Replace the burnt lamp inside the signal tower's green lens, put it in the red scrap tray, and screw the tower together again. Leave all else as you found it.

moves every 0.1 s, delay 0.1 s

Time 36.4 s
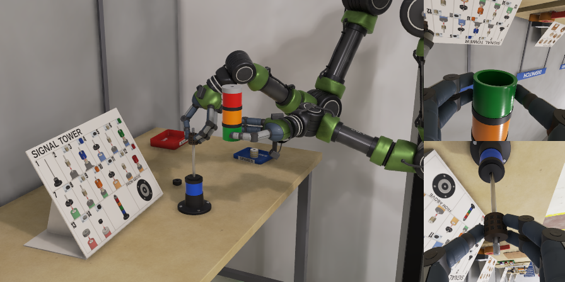C519 R486631644466582453581500442020t500481645i512519647m488519646e583629698 L512622612401500485515500401042t500529644i512470646m488470646e642638604

R500462508500501500500
R499471517500503500500
R497484532500506500500
R495493546500508500500
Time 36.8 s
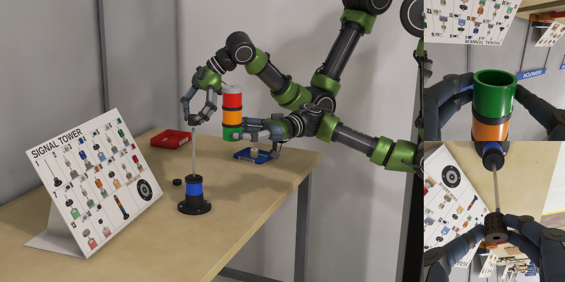C519 R485620649465582454579500439020t500482645i512519647m488519646e579627697 L512622612401500485515500401042t500529644i512470646m488470646e642638604

R493501558500510500500
R493507564500512500500
R493511567500514500500
R493513567500515500500
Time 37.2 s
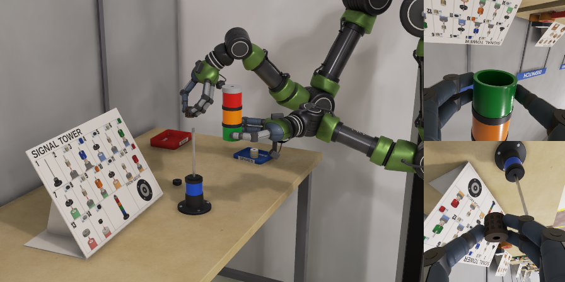C519 R482622669459582459571500430020t500482645i512519647m488519646e581629704 L512622612401500485515500401042t500529644i512470646m488470646e642638604

R493514567500516500500
R493516567500517500500
R493517566501518500500
R492518566501518500500
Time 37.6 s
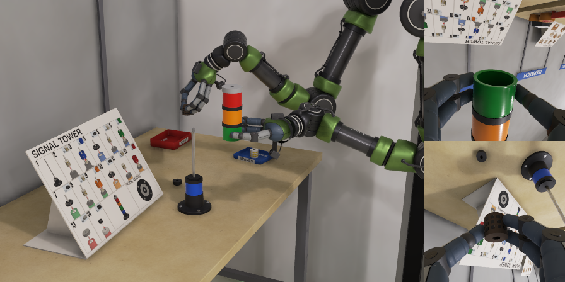C519 R479628695452582469554500416020t500482645i512519647m488519646e584632711 L512622612401500485515500401042t500529644i512470646m488470646e642638604

R492518566501519500500
R492519566500519500500
R493520565500519500500
R493520565501519500500
